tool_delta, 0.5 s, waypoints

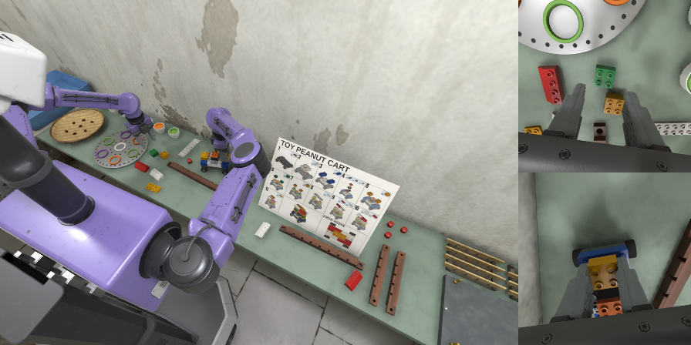R -149 816 719, 1 100 -1, -16 -1 -99, 31. L -509 804 800, 0 100 0, 67 0 74, 46. Base. Camera 896, 0 79 61, 100 0 0

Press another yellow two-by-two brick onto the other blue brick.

R500500523500500500469 L501499554500500499501 B500500500
